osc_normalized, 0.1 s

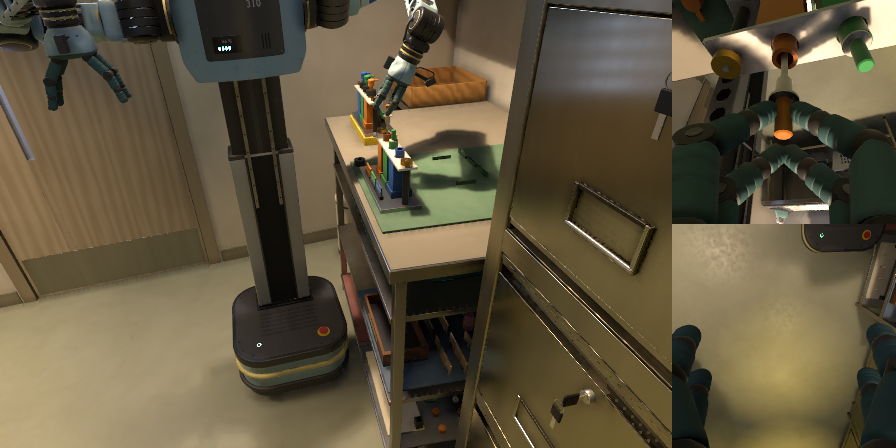R 302 -329 1209, 0 0 -100, 0 100 0, 112, tips 19 -66 131, 19 66 131, -19 66 131, -19 -66 131. L 190 337 1081, -16 -44 -88, 94 -33 -1, 6, tips 18 11 130, 19 -11 130, -19 -5 130, -19 5 130. Base. Camera 1253 -18 1402, -84 16 -52, 22 97 -6

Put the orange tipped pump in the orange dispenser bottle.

[0.000, 0.000, 0.000, 0.000, 0.000, 0.000, -1.00, 0.000, 0.000, 0.000, 0.000, 0.000, 0.000, 0.000, 0.000, 0.000, 0.000, 0.000, 0.000, 0.000, -0.001, -0.053, 0.000, 0.000, 0.000, 1.00, 0.000, 0.000, 0.000, 0.000, 0.000, 0.000, 0.000, 0.000, 0.000, 0.000, 0.000, 0.000, 0.000, 0.000, 0.000]
